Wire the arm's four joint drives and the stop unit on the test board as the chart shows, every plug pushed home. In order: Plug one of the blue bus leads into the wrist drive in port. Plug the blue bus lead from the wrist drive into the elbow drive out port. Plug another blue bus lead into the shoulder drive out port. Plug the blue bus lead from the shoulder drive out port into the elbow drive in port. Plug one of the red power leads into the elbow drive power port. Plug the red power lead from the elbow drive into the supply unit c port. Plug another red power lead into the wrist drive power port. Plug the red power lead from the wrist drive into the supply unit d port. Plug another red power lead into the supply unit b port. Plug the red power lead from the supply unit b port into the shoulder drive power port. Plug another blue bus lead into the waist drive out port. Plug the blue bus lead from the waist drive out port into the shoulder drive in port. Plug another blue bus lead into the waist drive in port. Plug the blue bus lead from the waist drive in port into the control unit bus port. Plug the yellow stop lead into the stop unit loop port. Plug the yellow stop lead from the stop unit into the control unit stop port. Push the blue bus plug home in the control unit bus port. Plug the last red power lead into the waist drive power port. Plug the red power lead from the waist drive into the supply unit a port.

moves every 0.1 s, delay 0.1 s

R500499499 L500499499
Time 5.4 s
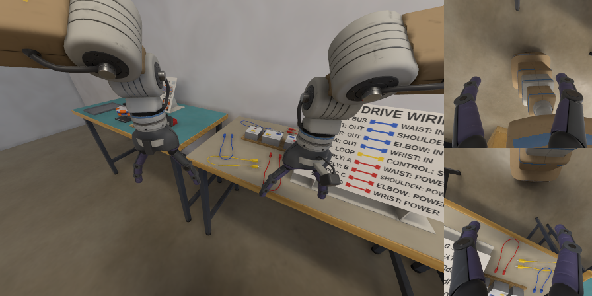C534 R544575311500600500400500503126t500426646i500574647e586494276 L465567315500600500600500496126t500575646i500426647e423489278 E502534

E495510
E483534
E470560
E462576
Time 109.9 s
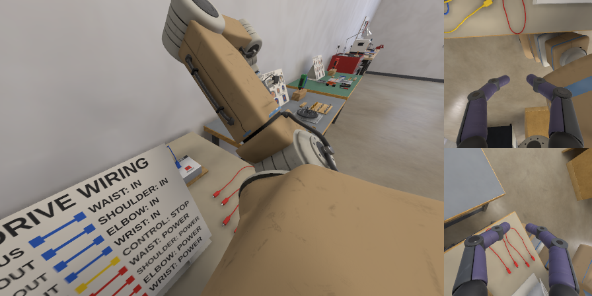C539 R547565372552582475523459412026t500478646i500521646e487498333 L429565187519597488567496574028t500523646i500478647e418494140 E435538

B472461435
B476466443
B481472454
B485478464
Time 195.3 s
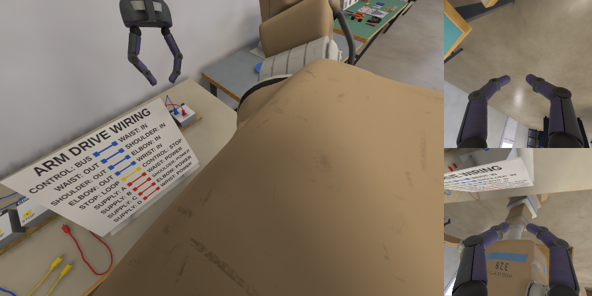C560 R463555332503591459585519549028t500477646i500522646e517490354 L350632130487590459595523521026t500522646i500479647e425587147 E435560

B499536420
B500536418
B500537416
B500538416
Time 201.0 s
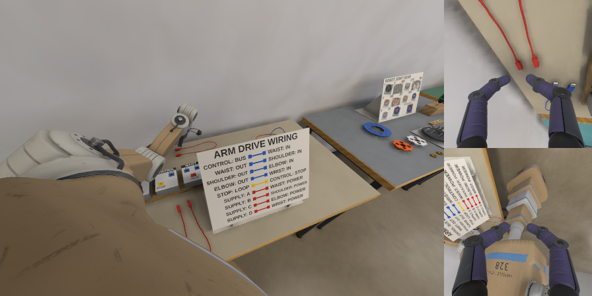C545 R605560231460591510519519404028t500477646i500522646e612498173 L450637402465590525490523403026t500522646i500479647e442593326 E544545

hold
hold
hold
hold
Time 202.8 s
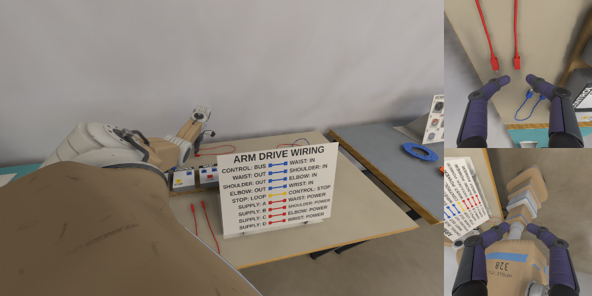C544 R605560219461591514508519402028t500477646i500522646e605498160 L461647401474597496516500401026t500522646i500479647e459587338 E550544

L503521500500500501500
L504521500500500502500
L504515500
L502510499t500493498i500510497
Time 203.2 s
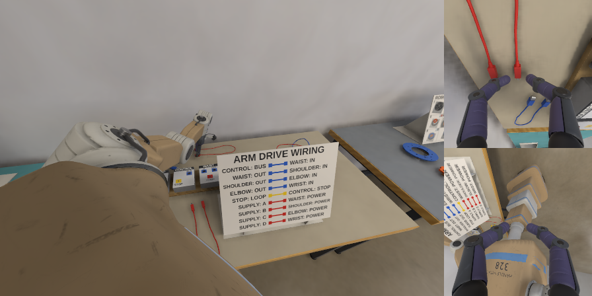C544 R605560219461591514508519402028t500477646i500522646e605498160 L462654402473596495516499401026t500522646i500479647e462584339 E550544

L500505499t500495500i500505500
L499502499
L499500499t500497501i500502501
L499501498t500496501i500503501
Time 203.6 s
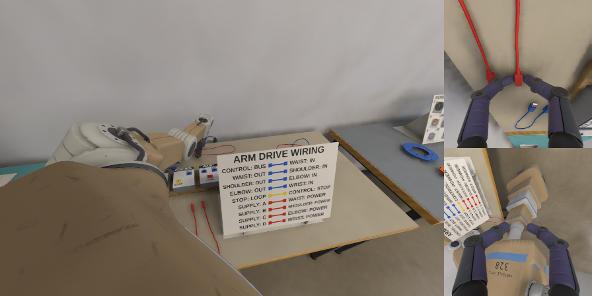C544 R605560219461591514508519402028t500477646i500522646e605498160 L463658402472596495516500401016t500517646i500484646e464583341 E550544

Lt500496500i500504500
Lt500495500i500505500
Lt500494500i500505500
Lt500498499i500502499
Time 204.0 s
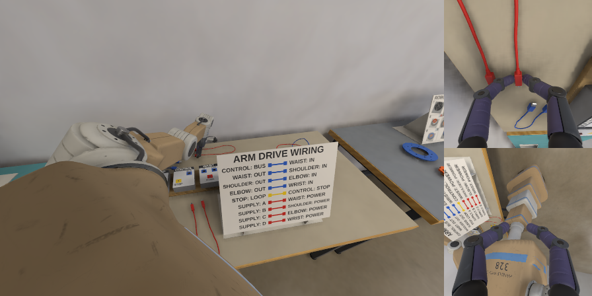C544 R605561219461591515508519402028t500477646i500522646e605498161 L463657402472596495516500401012t500515646i500487647e464582341 E550544

L498502500t500485493i500521490
Lt500473484i500537475
Lt500465478i500544466
L499499500
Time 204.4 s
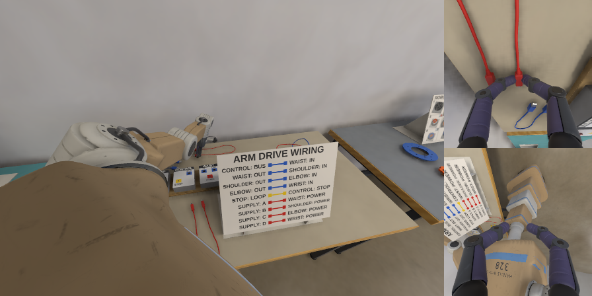C544 R605561219461591514508519402028t500477646i500522646e605498161 L463658402472596495515499401007t500513645i500490646e464582341 E550544

L499497499t500474486i500535478
Lt500491496i500513494
Lt500502500i500499500
Lt500504500i500497500
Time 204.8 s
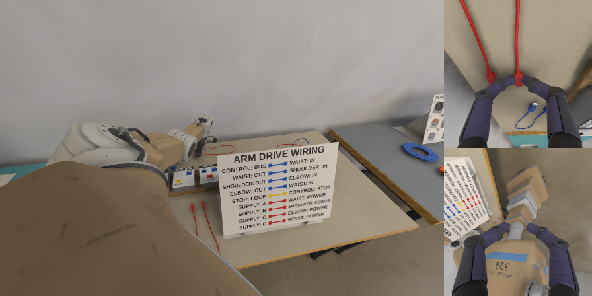C544 R605560219461591514508519402028t500477646i500522646e605498160 L463657402473596496515500401008t500513645i500489646e463583340 E550544

Lt500505500i500497500
Lt500503500
Lt500501500i500497500
Li500497500
Li500497500
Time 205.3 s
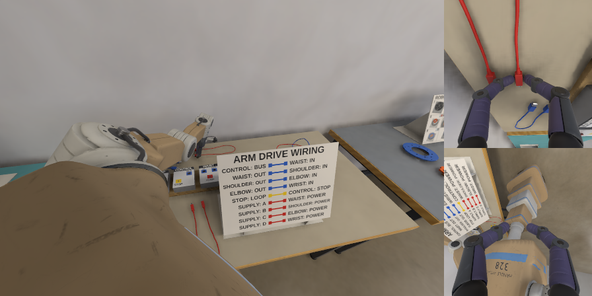C544 R605560219461591514508519402028t500477646i500522646e605498160 L463657402472596496515500401016t500518645i500486646e463583340 E550544

Lt500501501
Li500498501
L499499498
L499500498
L498501498
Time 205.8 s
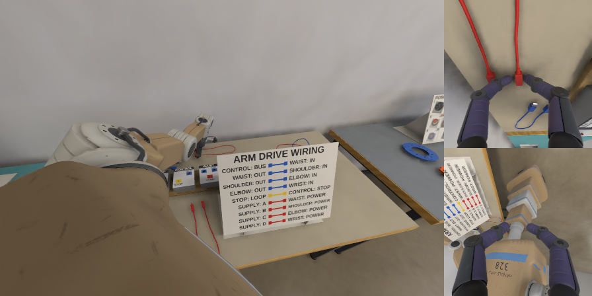C544 R605560219461591514508519402028t500477646i500522646e605498160 L463657402473596496515500401019t500518646i500483647e463583340 E550544

hold
Li500499500
Lt500495500i500505500
hold
hold
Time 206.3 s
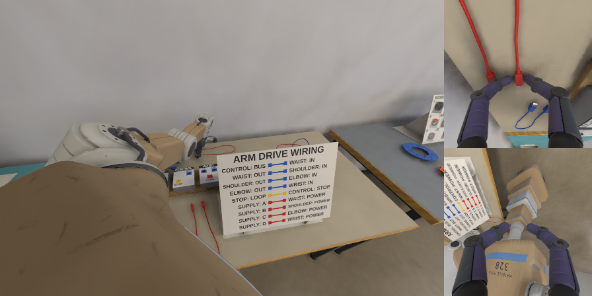C544 R605561219461591514508519402028t500477646i500522646e605498161 L463657402473596496515500401019t500518646i500483647e463583341 E550544

Lt500494500i500505500
Lt500494500i500505500
Li500505500
L498502500t500492497i500510496
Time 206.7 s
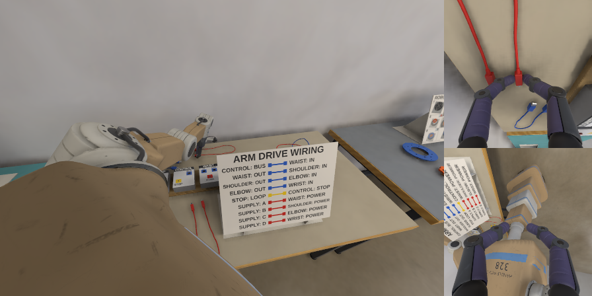C544 R605561219461591515508519402028t500477646i500522646e605498161 L463657402473596495516500401012t500516647i500488647e463583341 E550544

Lt500479489i500528484
Lt500467480i500541469
Lt500465477i500544465
Li500544465
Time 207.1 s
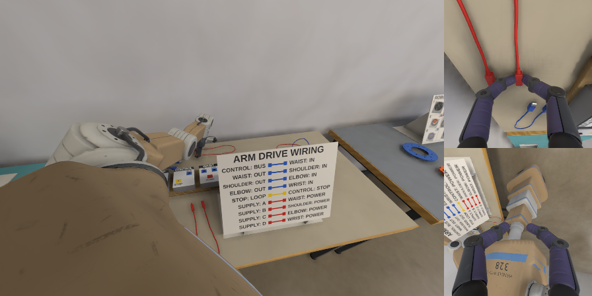C544 R605561219461591515508519402028t500477646i500522646e605498161 L463657402473596495516499401007t500514646i500490646e463582341 E550544

hold
Lt500467479
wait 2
L499491499
L500482499501500500500
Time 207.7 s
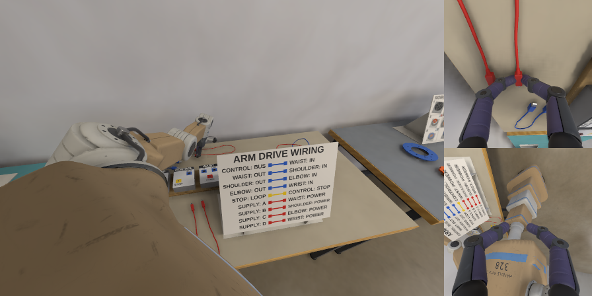C544 R605561219461591514508519402028t500477646i500522646e605498161 L463658402472596495515500401006t500512645i500490646e463583341 E550544

L502475498504497499500t500470482i500541469
L505472495507493498500t500467480i500545465
L508478491512486497500t500467479
L510488489517480495500
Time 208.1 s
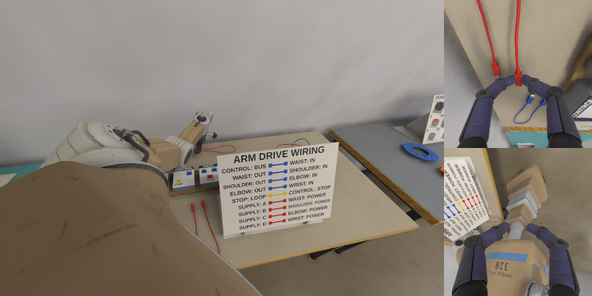C544 R605560219461591514508519402028t500477646i500522646e605498160 L464648401474597500520505402006t500512645i500490646e460589336 E550544

L512494488522475492500
L514497486524473489500
L514497484525473486500
L513496482527475483500
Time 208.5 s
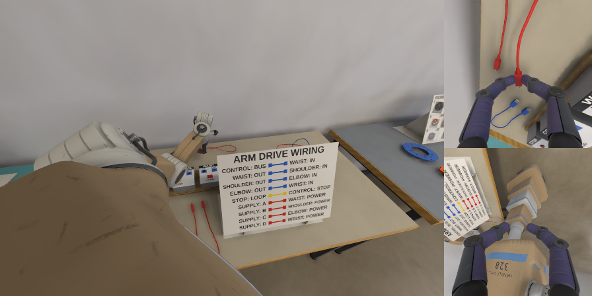C544 R605560219461591514508519402028t500477646i500522646e605498160 L469645397482596522553528420006t500512645i500490646e454599324 E550544

L512493479530481482500
L512490476531488482500
L512489475529495483500
L510489477527499485500e484509442
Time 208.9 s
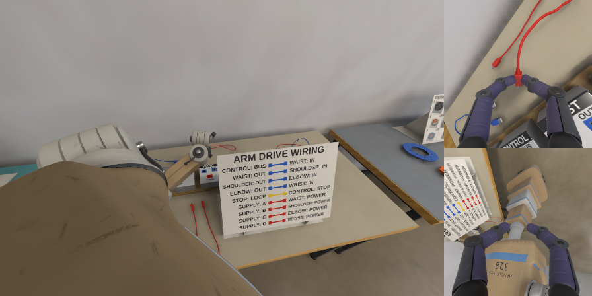C544 R605560219461591514508519402028t500477646i500522646e605498161 L475642390495582557580537454006t500512645i500490646e442607305 E550544

L509488479525503487500e480502445
L510488481522507488500e474495455
L514486479521514488500e463487466
L519485476518521488500e453479479
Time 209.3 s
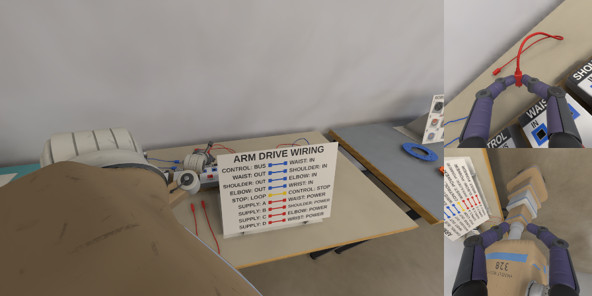C544 R605561219461591514508519402028t500477646i500522646e605498161 L480637382511557582586535464006t500512645i500490646e433609283 E550544

L523482469512528487500e444470496
L527480460505533485500e440462510
L529481453497531482500e449462516
L530484452490527478500
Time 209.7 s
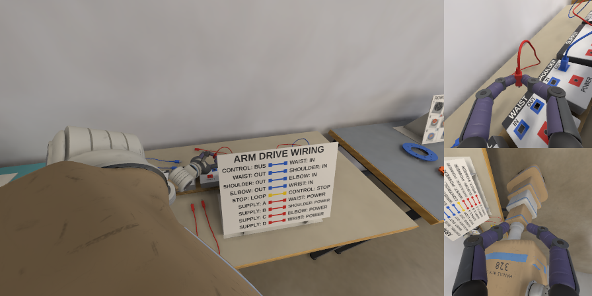C544 R605561220461591514508519402028t500477646i500522646e605498161 L491629369550536579575528440006t500512645i500490646e412597279 E550544

L537490461485525476500
L545497474484525478500
L551506491490518486500
L554513505497510496500
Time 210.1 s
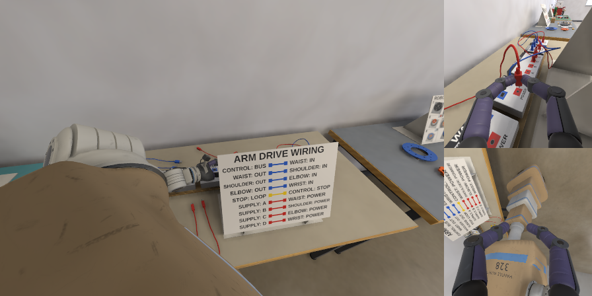C544 R605561220461591515508519402028t500477646i500522646e605498162 L508624353584526548551494414006t500512645i500490646e404590289 E550544

L554517512504503503500
L551518515507498506500
L547515516506497505500
L540510516504498504500
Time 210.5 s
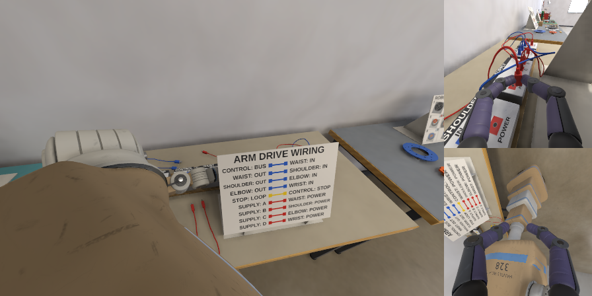C544 R605561219462591514508519402028t500477646i500522646e605498161 L531632357587525544546496411006t500512645i500490646e423603298 E550544

L532506514
L523502512501499501500
L511499507
L503498501t500469481i500542468
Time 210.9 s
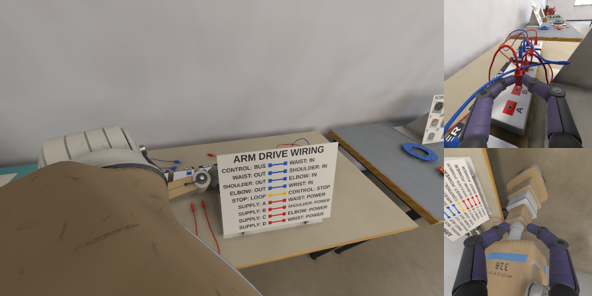C544 R605561219461591514508519402028t500477646i500522646e605498161 L546635363585526547548501412006t500512645i500490646e438607302 E550544

Lt500474486i500536476
Lt500480490i500529483
Lt500484493i500523488
hold
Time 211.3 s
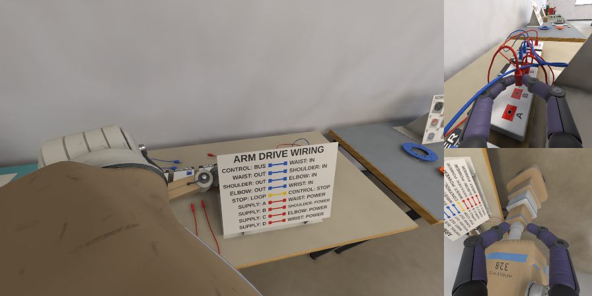C544 R605561219461591515508519402028t500477646i500522646e605498161 L547635364584526547548501412006t500512645i500490646e439608302 E550544

L499499500
L499500501
hold
hold
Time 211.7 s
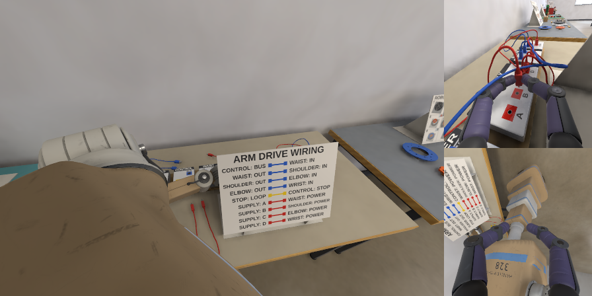C544 R605561219461591514508519402028t500477646i500522646e605498161 L547635364584526547548501412007t500513646i500490646e439608302 E550544

hold
hold
hold
hold
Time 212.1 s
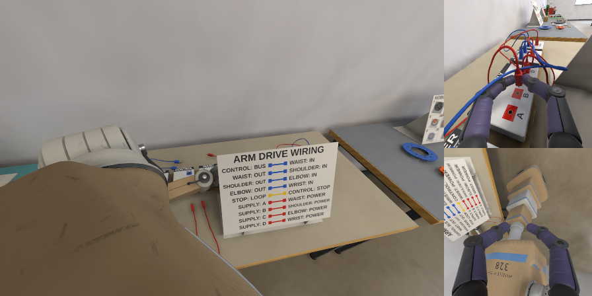C544 R605561219461591514508519402028t500477646i500522646e605498161 L547635364584526547548501412007t500513646i500490646e439608302 E550544

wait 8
L498504501501501499500
L497509502502501498500
L497509502
L498507500
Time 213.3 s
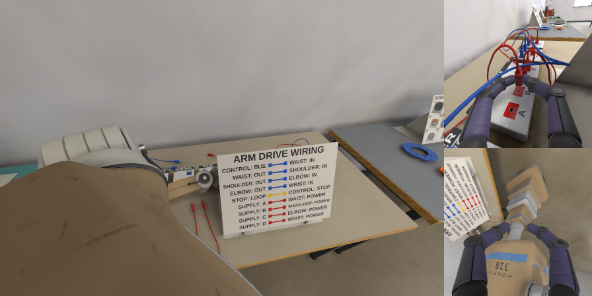C544 R605561219461591514508519402028t500477646i500522646e605498161 L546638365585524547547502412007t500513646i500490646e440608302 E550544

L499506500
L499505500
L499504500
L499503499
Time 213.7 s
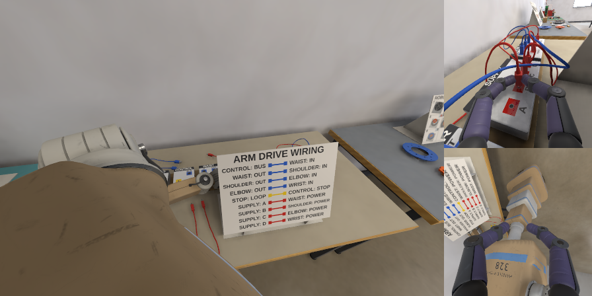C544 R605561219461591514508519402028t500477646i500522646e605498161 L546641365585523547547502412007t500513646i500490646e441608302 E550544

L499503499t500480490i500528484
Lt500476488i500533480
Lt500473485i500537476
Lt500471482i500540471
Lt500467478i500545464
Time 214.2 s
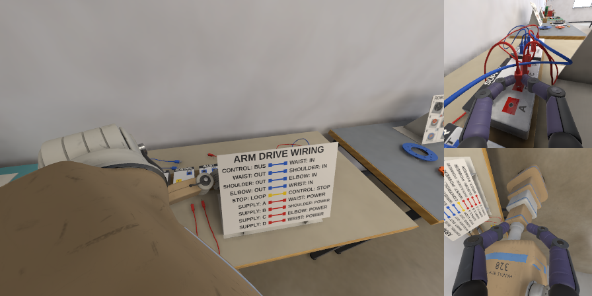C544 R605561220461591515508519402028t500477646i500522646e605498161 L546641365585523547547502412006t500512646i500490646e441608302 E550544

L501504501t500467479
L502507501
L501509501
L501510501
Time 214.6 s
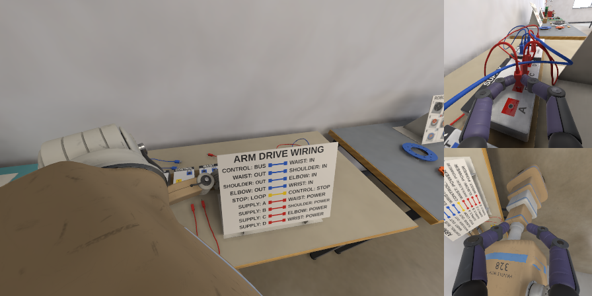C544 R605561220461591515508519402028t500477646i500522646e605498161 L547642365586523547547502412006t500512645i500489646e442608303 E550544

L500509500
L499508499
L498508498
L497507498
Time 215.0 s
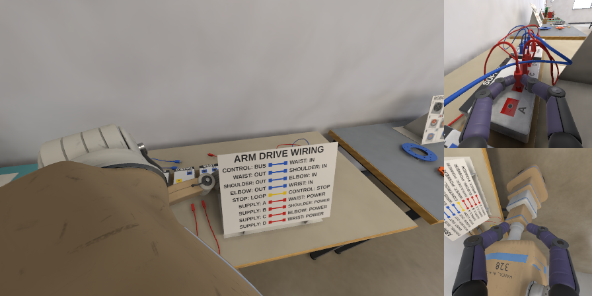C544 R605561220461591515508519402028t500477646i500522646e605498162 L547643366586522547548502412006t500512645i500489646e443608303 E550544

L497503499499500501500
L498501499
L498501499
hold
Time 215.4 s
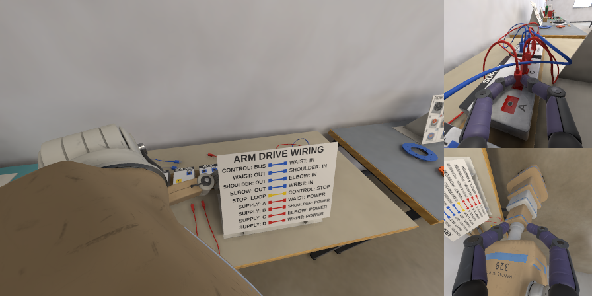C544 R605561220461591514508519402028t500477646i500522646e605498162 L546643365585523547548502412006t500512645i500489646e442608302 E550544

hold
L498499499
L497498499
hold
L498498499t500474486i500537476
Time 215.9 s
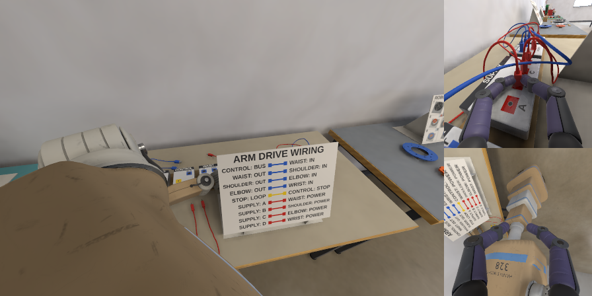C544 R605561219461591514508519402028t500477646i500522646e605498161 L546643365585524547548502412006t500512645i500490646e442608302 E550544

L498499499t500491496i500514494
Lt500501500i500499500
L498500500t500503500i500497500
Lt500505500i500496500
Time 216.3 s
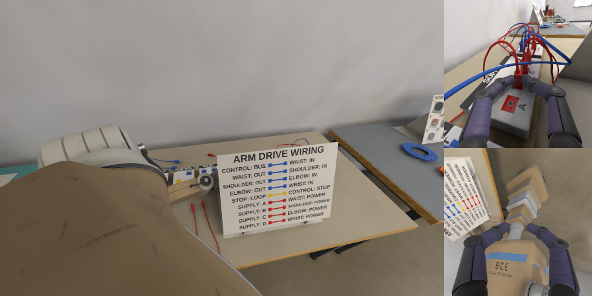C544 R605561219461591514508519402028t500477646i500522646e605498161 L546643365585524547548502412007t500513645i500489646e442608302 E550544

L496498498t500507500i500492500
L492495495t500507500
L484491491t500503500i500495500e482497497
L477487487
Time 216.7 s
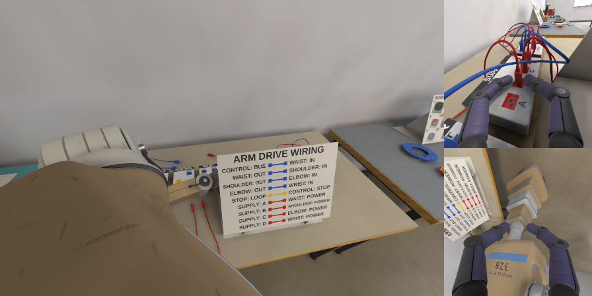C544 R605561219461591514508519402028t500477646i500522646e605498161 L544643364585524547548502412022t500520646i500482647e440608301 E550544

L473485485
L473486486
L484491492
hold
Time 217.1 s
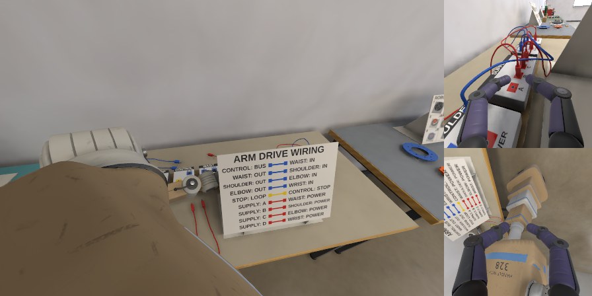C544 R605560219461591514508519402028t500477646i500522646e605498161 L535638359585524547548502412025t500521646i500480647e428605297 E550544

hold
hold
L489493496t500501500i500499500
L477486493
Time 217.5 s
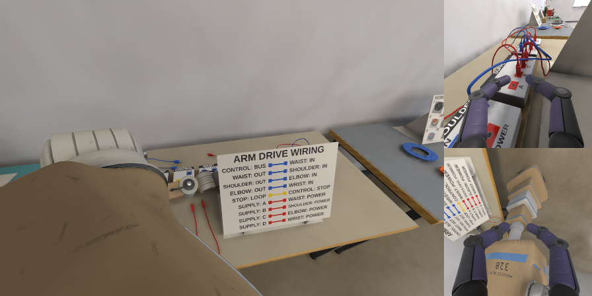C544 R605561219461591514508519402028t500477646i500522646e605498161 L533637358585524547548502412025t500521646i500480647e426605297 E550544

L469476495501500500500
L466468502503499501500
L465467517509496506500
L465470531516492512500
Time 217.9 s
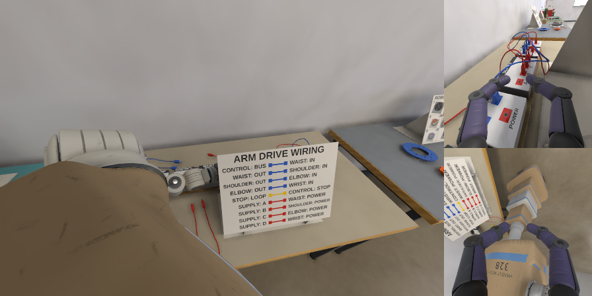C544 R605560219461591514508519402028t500477646i500522646e605498161 L523629356585524547548503412026t500522646i500479647e414598295 E550544

L465481540519488518500
L464492544519485524500e499498504
L465503544515484529500e509505508
L467512542510483533500e518511511
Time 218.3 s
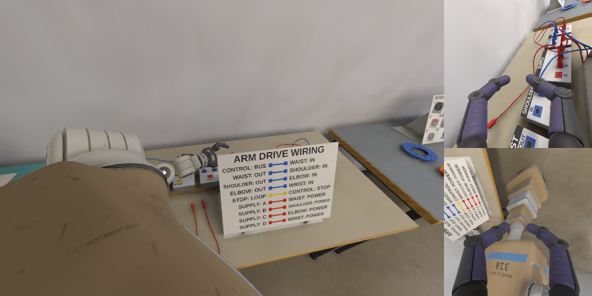C544 R605561220461591514508519402028t500477646i500522646e605498161 L506620373568530567555539426027t500522646i500479647e409593297 E550544

L472519540505486538500
L479523535500490539500
L485524531495494540500
L489522527490497540500
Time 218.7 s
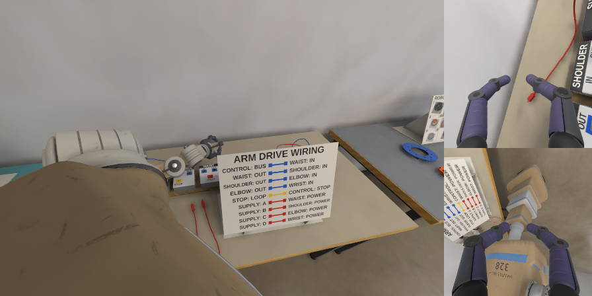C544 R605561220461591514508519402028t500477646i500522646e605498161 L493628391533550580538571440027t500522646i500479647e418597306 E550544

L491518523484501538500
L492513517478503534500
L493510510472504528500
L495507505467506523500
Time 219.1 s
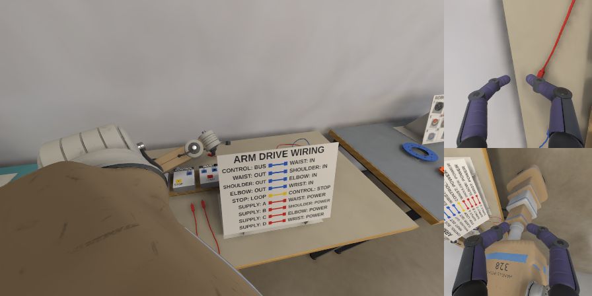C544 R605561219462591514508519402028t500477646i500522646e605498161 L488636400502572570502570428027t500522646i500479647e435599319 E550544

L497506501467508517500
L498505500469509513500
L498506500474508508500
L497507500481506505500
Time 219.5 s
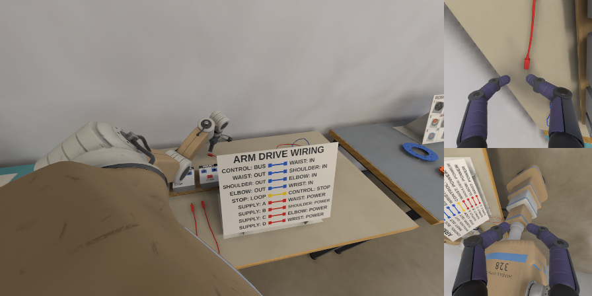C544 R605561219462591514508519402028t500477646i500522646e605498160 L485641402479594528474522406027t500522646i500479647e460595329 E550544

L497510500488504503500
L497512500493502501500
L498507499
hold
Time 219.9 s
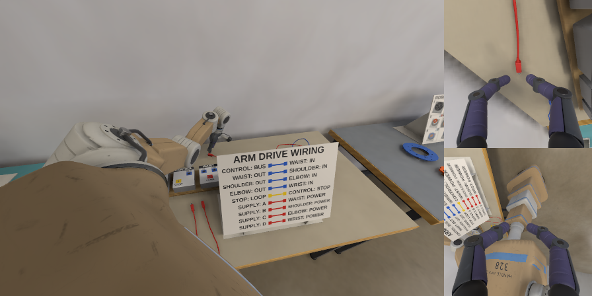C544 R605561219462591514508519402028t500477646i500522646e605498160 L484646402476597509467500406027t500522646i500479647e467586337 E550544

hold
L499499499
hold
L499503499
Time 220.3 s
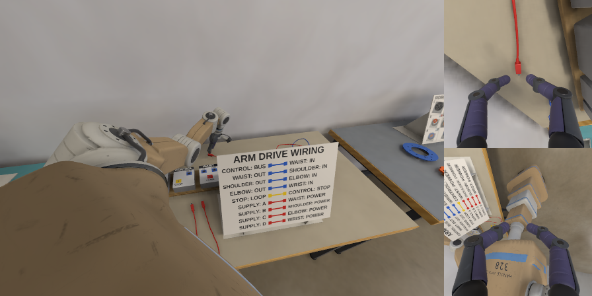C544 R605561219461591514508519402028t500477646i500522646e605498160 L484647402476597508467500406027t500522646i500479647e467586337 E550544

L498510499500499500500
L497515499500498500500
L497516500501498500500
L497514500501498500500
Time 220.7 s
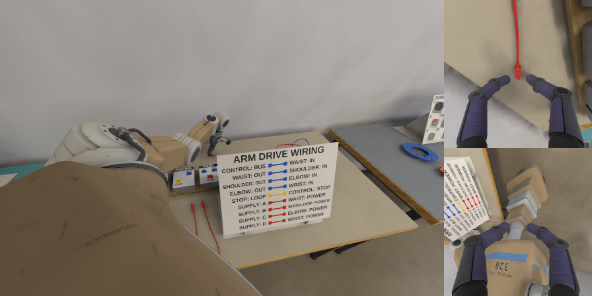C544 R605561219461591514508519402028t500477646i500522646e605498160 L483653402476597508469499405027t500522646i500479647e467585338 E550544

L497511499501498500500
L497507499t500497499i500506498
L498504499t500487495i500521492
L499502499t500496500i500504500
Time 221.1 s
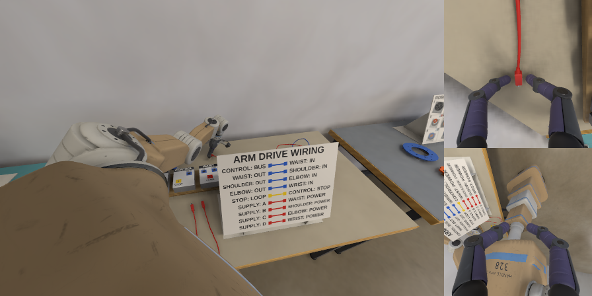C544 R605561219461591514508519402028t500477646i500522646e605498160 L482658402475597508471500404023t500520645i500481646e468584339 E550544

Lt500499502i500501502
L499500498t500499501i500503500
Lt500484493i500526487
L499501498t500471484i500541472
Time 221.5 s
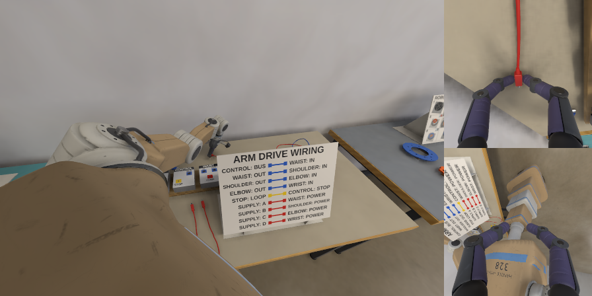C544 R605561219461591514508519402028t500477646i500522646e605498161 L482658403475597508471501404012t500515645i500487646e468584339 E550544

Lt500469482i500541470
Lt500469482
Li500539471
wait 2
L500489498
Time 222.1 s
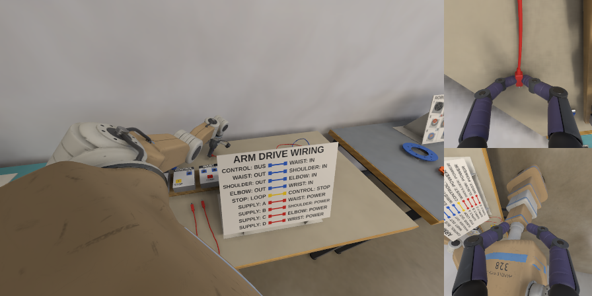C544 R605561219461591514508519402028t500477646i500522646e605498161 L482658403475597508471500404006t500513644i500491644e468584339 E550544

L502477499501498498500
L506471500505492494500
L509471501509485488500
L509477502512477482500
